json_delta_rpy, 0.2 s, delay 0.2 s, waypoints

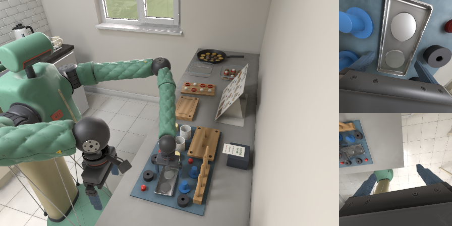R 653 -489 1312, 0 0 -100, 0 -100 0, 110. L 737 -74 896, 0 0 -100, -100 2 0, 110. Base. Camera 935 -865 1900, -18 78 -60, 98 21 -3

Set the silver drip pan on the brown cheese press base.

{"right": {"position": {"x": 0.6, "y": 0.0, "z": -0.3}, "rotation": {"roll": -0.1, "pitch": 0.0, "yaw": 0.0}}, "left": {"position": {"x": 0.4, "y": -0.4, "z": -7.9}, "rotation": {"roll": 0.4, "pitch": 0.2, "yaw": 0.0}}, "base": {"forward": -0.1, "left": -0.5, "turn_left": 0.0}}
